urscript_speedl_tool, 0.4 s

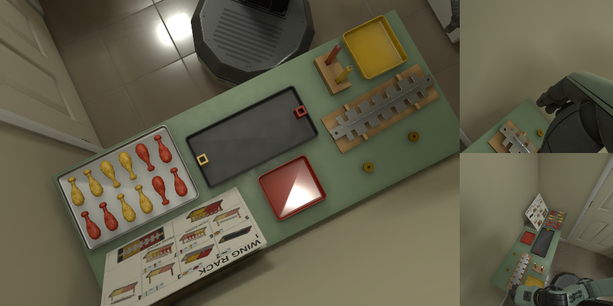R 474 908 469, 5 99 -10, 68 -11 -73, 115, tips 19 -13 148, 27 125 149, 5 126 150, -16 126 145. Base. Camera 2028, -1 99 12, 100 1 0

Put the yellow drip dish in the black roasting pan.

speedl(in_tool([-0.003, 0.001, 0.000, 0.00, 0.00, 0.00]), a=5)
rq_move(0)
set_thumb([0.000, 0.000, 0.000])
set_index([0.000, 0.000, 0.000])
set_middle([0.000, 0.000, 0.000])
set_ring([0.000, 0.000, 0.000])
set_base([0.000, 0.000, 0.140])
